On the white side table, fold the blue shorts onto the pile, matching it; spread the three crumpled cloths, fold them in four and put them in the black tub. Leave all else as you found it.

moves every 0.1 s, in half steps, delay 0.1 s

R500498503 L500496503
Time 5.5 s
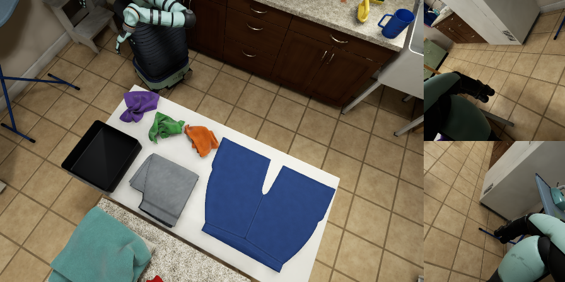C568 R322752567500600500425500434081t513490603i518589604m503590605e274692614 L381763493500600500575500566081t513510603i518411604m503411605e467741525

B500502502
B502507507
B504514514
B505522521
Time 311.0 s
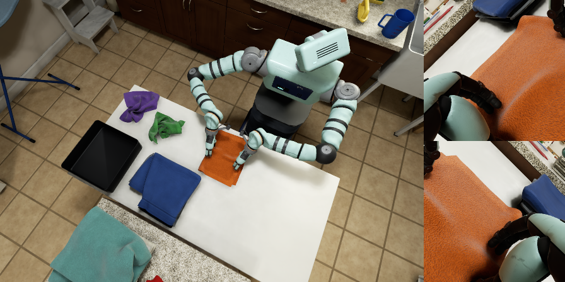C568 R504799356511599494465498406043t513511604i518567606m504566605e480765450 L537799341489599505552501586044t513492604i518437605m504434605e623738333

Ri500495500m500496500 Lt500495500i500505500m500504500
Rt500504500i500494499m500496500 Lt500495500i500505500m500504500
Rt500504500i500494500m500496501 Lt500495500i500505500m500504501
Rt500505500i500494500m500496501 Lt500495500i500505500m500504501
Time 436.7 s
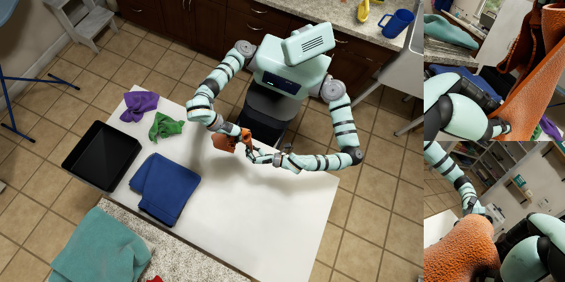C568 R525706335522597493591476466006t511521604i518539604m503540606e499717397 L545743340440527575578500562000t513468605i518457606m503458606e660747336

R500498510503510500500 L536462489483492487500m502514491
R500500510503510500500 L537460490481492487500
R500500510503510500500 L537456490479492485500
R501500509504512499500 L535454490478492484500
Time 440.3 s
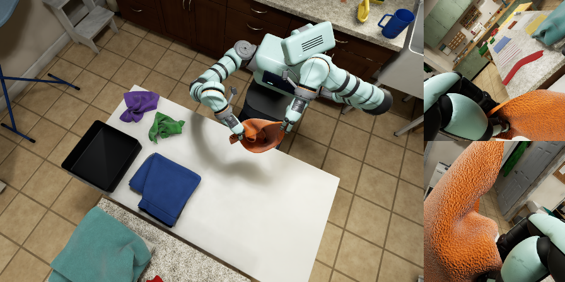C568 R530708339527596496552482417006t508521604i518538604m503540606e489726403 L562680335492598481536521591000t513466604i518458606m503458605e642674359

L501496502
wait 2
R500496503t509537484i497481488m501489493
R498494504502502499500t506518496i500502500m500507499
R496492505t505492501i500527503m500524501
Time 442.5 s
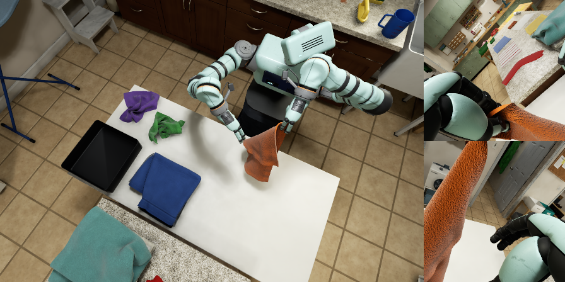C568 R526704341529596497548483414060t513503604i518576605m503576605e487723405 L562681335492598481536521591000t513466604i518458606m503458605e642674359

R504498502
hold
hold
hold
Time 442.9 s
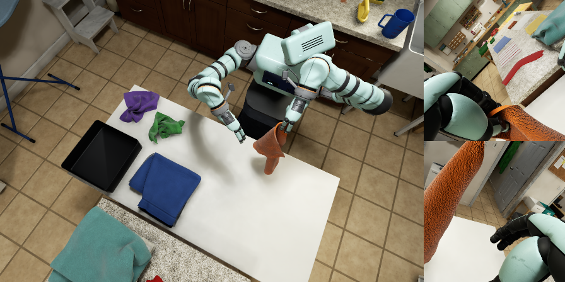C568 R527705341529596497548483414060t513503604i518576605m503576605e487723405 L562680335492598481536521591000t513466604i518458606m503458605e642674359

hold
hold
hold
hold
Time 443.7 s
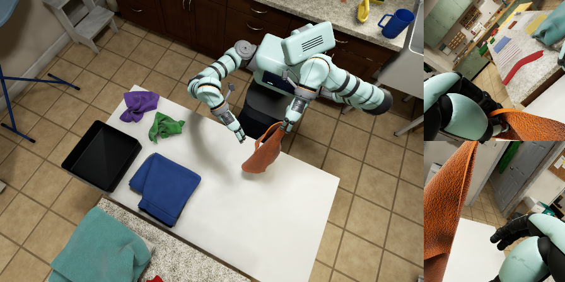C568 R527705341529596497548483414060t513503604i518576605m503576605e487723405 L562680335492598481536521591000t513466604i518458606m503458605e642674359

hold
hold
hold
hold
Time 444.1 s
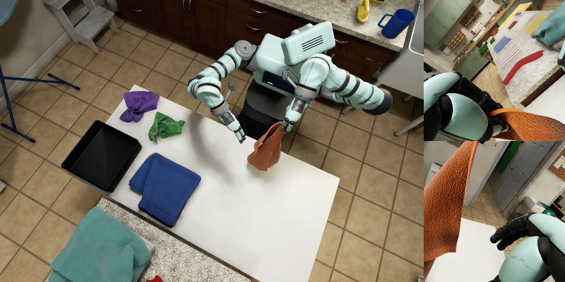C568 R527705341529596497548483414060t513503604i518576605m503576605e487723405 L562680335492598481536521591000t513466604i518458606m503458605e642674359

hold
hold
hold
hold
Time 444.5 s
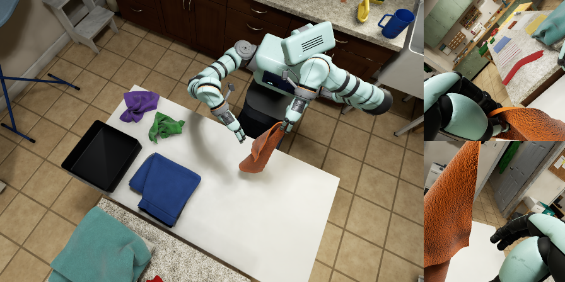C568 R527705341529596497548483414060t513503604i518576605m503576605e487723405 L562680335492598481536521591000t513466604i518458606m503458605e642674359

hold
hold
hold
hold
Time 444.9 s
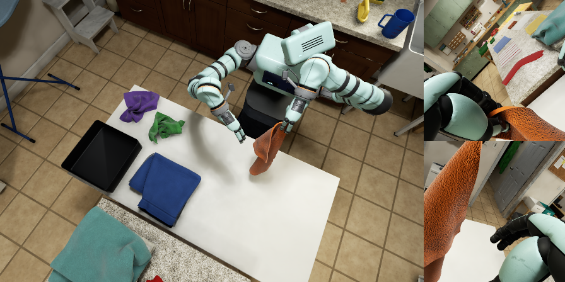C568 R527705341529596497548483414060t513503604i518576605m503576605e487723405 L562680335492598481536521591000t513466604i518458606m503458605e642674359

hold
hold
hold
hold
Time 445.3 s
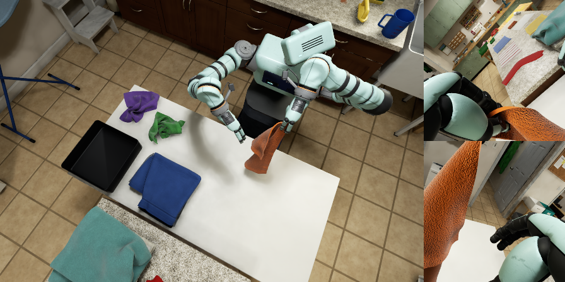C568 R527705341529596497548483414060t513503604i518576605m503576605e487723405 L562680335492598481536521591000t513466604i518458606m503458605e642674359

hold
hold
hold
hold
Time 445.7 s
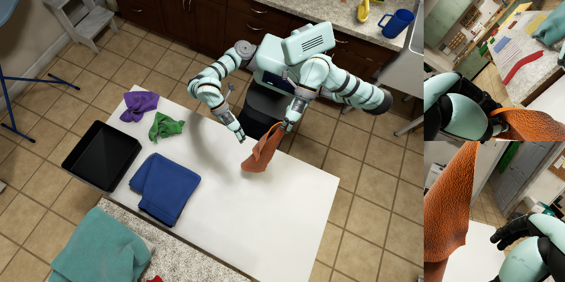C568 R527705341529596497548483414060t513503604i518576605m503576605e487723405 L562680335492598481536521591000t513466604i518458606m503458605e642674359

hold
hold
hold
hold
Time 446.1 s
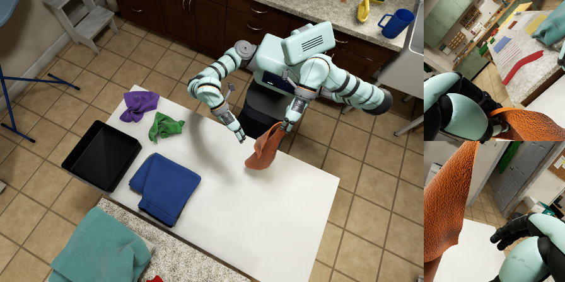C568 R527705341529596497548483414060t513503604i518576605m503576605e487723405 L562680335492598481536521591000t513466604i518458606m503458605e642674359

hold
hold
hold
hold
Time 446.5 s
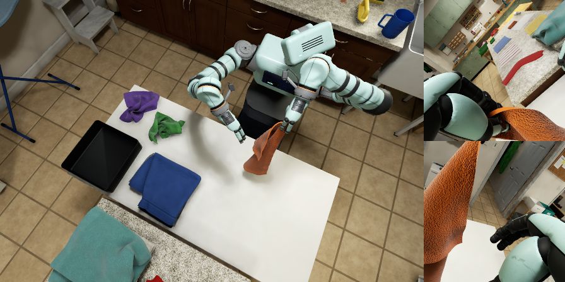C568 R527705341529596497548483414060t513503604i518576605m503576605e487723405 L562680335492598481536521591000t513466604i518458606m503458605e642674359

hold
hold
hold
hold
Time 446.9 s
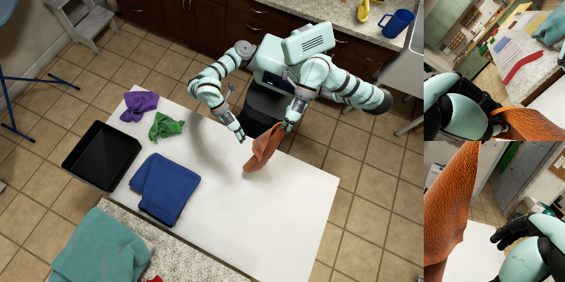C568 R527705341529596497548483414060t513503604i518576605m503576605e487723405 L562680335492598481536521591000t513466604i518458606m503458605e642674359

hold
hold
hold
hold
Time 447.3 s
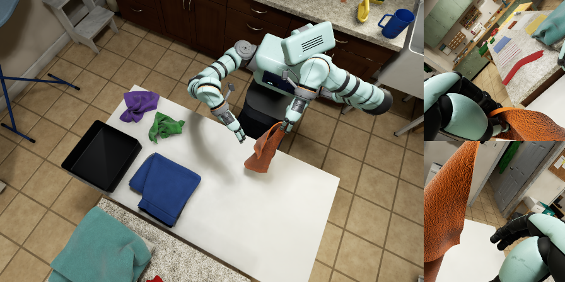C568 R527705341529596497548483414060t513503604i518576605m503576605e487723405 L562680335492598481536521591000t513466604i518458606m503458605e642674359

hold
hold
hold
hold
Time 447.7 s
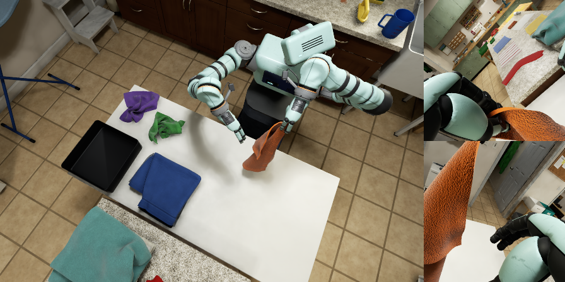C568 R527705341529596497548483414060t513503604i518576605m503576605e487723405 L562680335492598481536521591000t513466604i518458606m503458605e642674359

hold
hold
hold
hold
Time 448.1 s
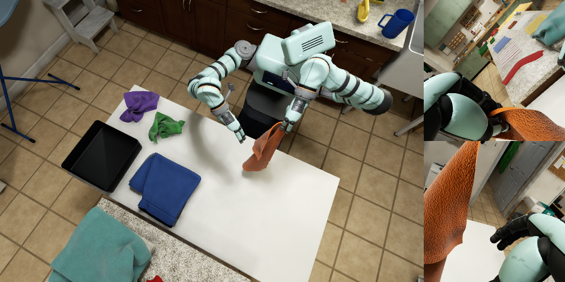C568 R527705341529596497548483414060t513503604i518576605m503576605e487723405 L562680335492598481536521591000t513466604i518458606m503458605e642674359

hold
hold
hold
hold
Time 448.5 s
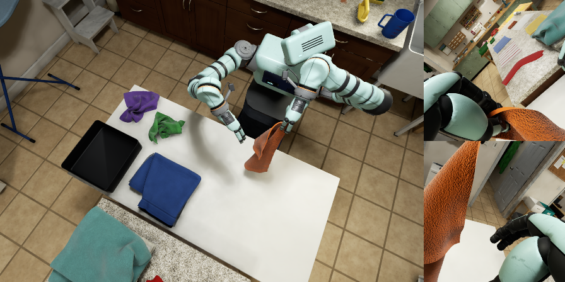C568 R527705341529596497548483414060t513503604i518576605m503576605e487723405 L562680335492598481536521591000t513466604i518458606m503458605e642674359

hold
hold
hold
hold
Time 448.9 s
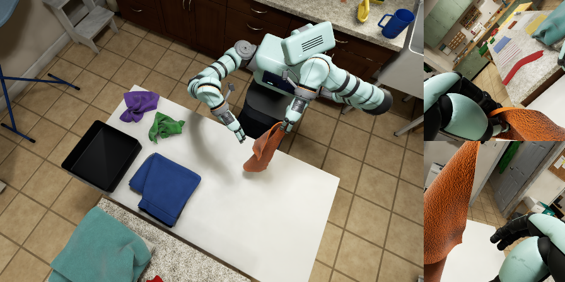C568 R527705341529596497548483414060t513503604i518576605m503576605e487723405 L562680335492598481536521591000t513466604i518458606m503458605e642674359

hold
hold
hold
hold
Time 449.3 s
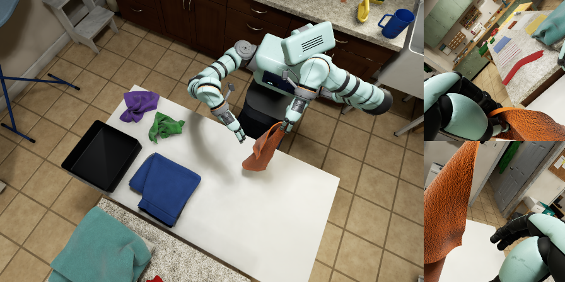C568 R527705341529596497548483414060t513503604i518576605m503576605e487723405 L562680335492598481536521591000t513466604i518458606m503458605e642674359

hold
hold
hold
hold
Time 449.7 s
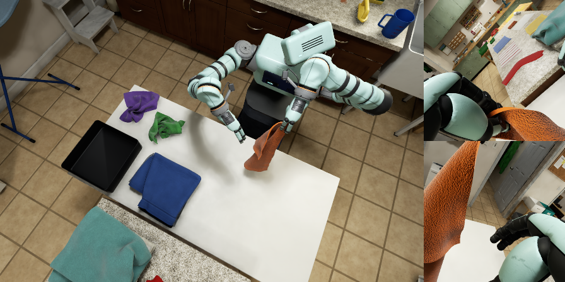C568 R527705341529596497548483414060t513503604i518576605m503576605e487723405 L562680335492598481536521591000t513466604i518458606m503458605e642674359

hold
hold
hold
hold
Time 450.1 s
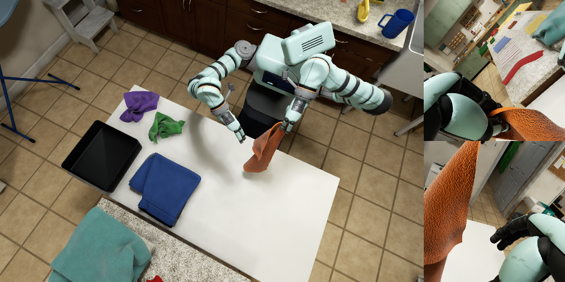C568 R527705341529596497548483414060t513503604i518576605m503576605e487723405 L562680335492598481536521591000t513466604i518458606m503458605e642674359

hold
hold
hold
hold
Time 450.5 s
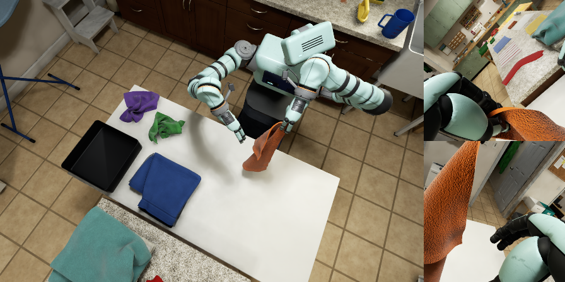C568 R527705341529596497548483414060t513503604i518576605m503576605e487723405 L562680335492598481536521591000t513466604i518458606m503458605e642674359

hold
hold
hold
hold
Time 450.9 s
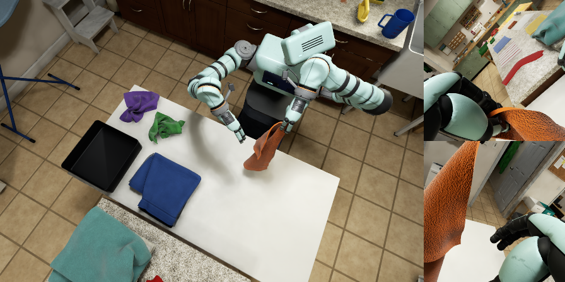C568 R527705341529596497548483414060t513503604i518576605m503576605e487723405 L562680335492598481536521591000t513466604i518458606m503458605e642674359

hold
hold
hold
hold
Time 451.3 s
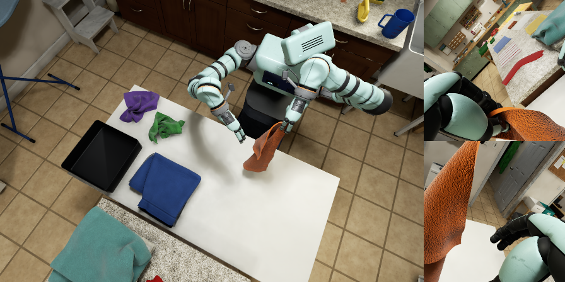C568 R527705341529596497548483414060t513503604i518576605m503576605e487723405 L562680335492598481536521591000t513466604i518458606m503458605e642674359

hold
hold
hold
hold
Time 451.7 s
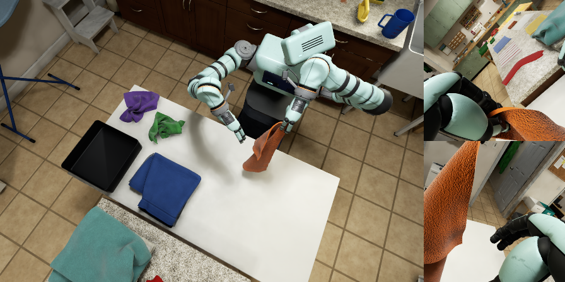C568 R527705341529596497548483414060t513503604i518576605m503576605e487723405 L562680335492598481536521591000t513466604i518458606m503458605e642674359

hold
hold
hold
hold
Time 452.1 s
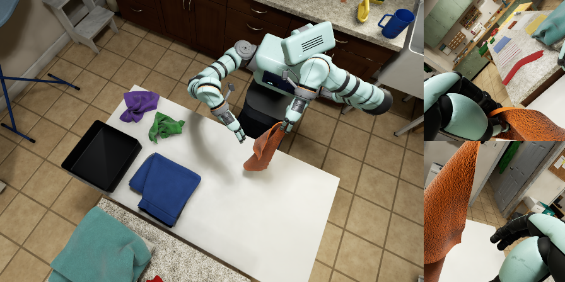C568 R527705341529596497548483414060t513503604i518576605m503576605e487723405 L562680335492598481536521591000t513466604i518458606m503458605e642674359

hold
hold
hold
hold
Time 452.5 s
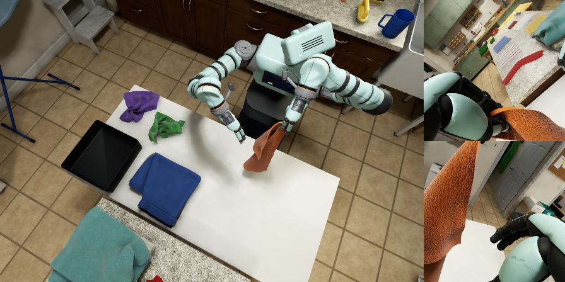C568 R527705341529596497548483414060t513503604i518576605m503576605e487723405 L562680335492598481536521591000t513466604i518458606m503458605e642674359

hold
hold
hold
hold
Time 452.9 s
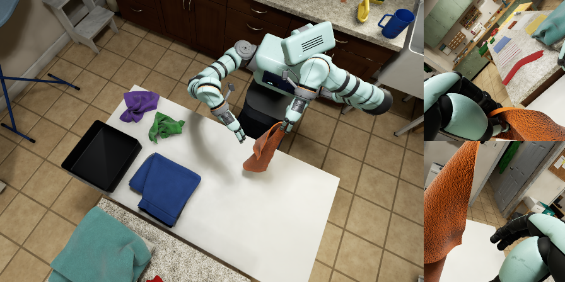C568 R527705341529596497548483414060t513503604i518576605m503576605e487723405 L562680335492598481536521591000t513466604i518458606m503458605e642674359

hold
hold
hold
hold
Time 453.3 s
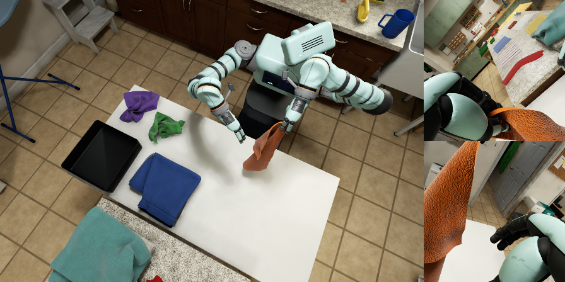C568 R527705341529596497548483414060t513503604i518576605m503576605e487723405 L562680335492598481536521591000t513466604i518458606m503458605e642674359

hold
hold
hold
hold
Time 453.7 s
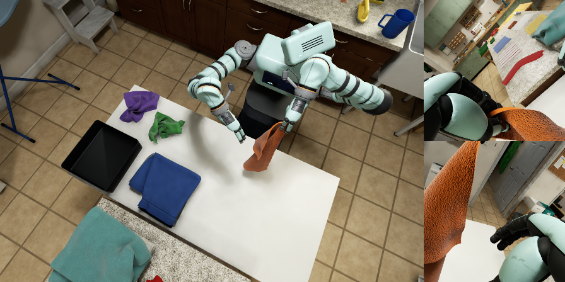C568 R527705341529596497548483414060t513503604i518576605m503576605e487723405 L562680335492598481536521591000t513466604i518458606m503458605e642674359

hold
hold
hold
hold
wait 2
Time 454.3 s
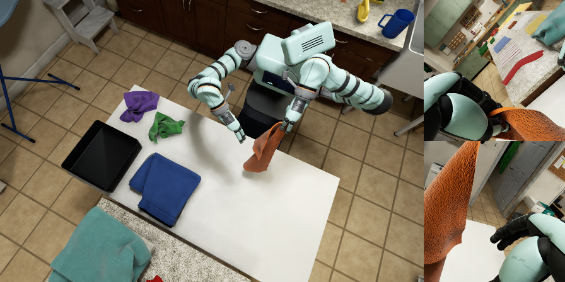C568 R527705341529596497548483414060t513503604i518576605m503576605e487723405 L562680335492598481536521591000t513466604i518458606m503458605e642674359

hold
hold
hold
hold
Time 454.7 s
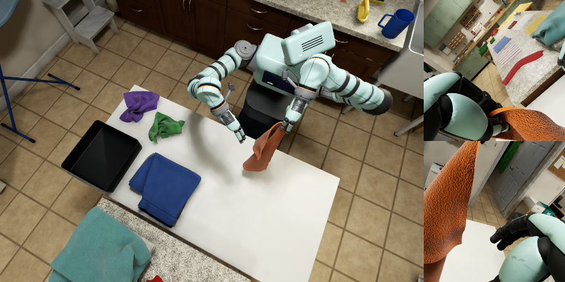C568 R527705341529596497548483414060t513503604i518576605m503576605e487723405 L562680335492598481536521591000t513466604i518458606m503458605e642674359

hold
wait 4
R498498504500500497500t500504500i500497500m500498500 L504496502500506500500
R495502504504502495500t500509500i500491500m500492500 L506496501498514501500
R494504502505502494500t500514500i500487500m500488500 L506496501498516501500
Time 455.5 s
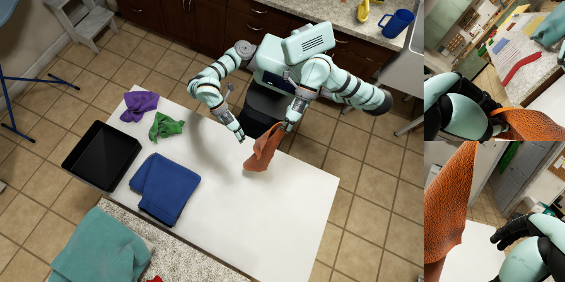C568 R526705341532595499547483413051t513507604i518571605m504572605e487723405 L563680334490598481542522588000t513466604i518458606m503458605e644675358

R492504503504502492500t500512500i500488500m500488500 L507496503498518501500
R491504504504502492500t500505500i500497500m500499500 L507494503498518501500
R492506503507502493500t501516497i499490498m500496499 L505494504498520501500
R494506505506502491500t500501500i500498500m500497500 L504496502500522503500
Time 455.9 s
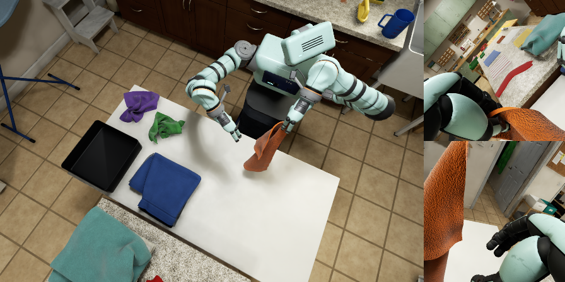C568 R524707341537593502545484412034t513517604i518562605m503565605e486725406 L563680335487597481553523582000t513466604i518458605m503458605e647678355

R492508506506502491500t500507499i500494499m500495499 L507496500500522503500
R491508504507502490500t502517495i500486497m500491498 L508494501498522501500
R492508503507502490500t500500501i500499500m500499500e500514497 L507494503498524501500m502514492
R492508503507502490500t500494501i500505501m500501501e502514496 L507496503497526502500
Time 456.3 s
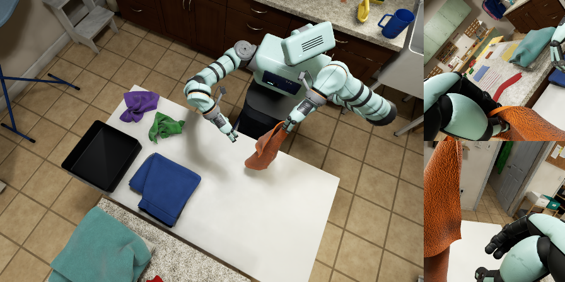C568 R522709342544590506542485411011t514531602i518551603m504557604e484728407 L564680334483597483566524571000t513466604i518458606m503458605e650683352

R492508503507502490500t499487503 L506496501498526504500
R494508505507502490500 L506496501500526503500
R495508504507502490500 L506496501498528501500
R495508504509502489500 L507496503498528501500
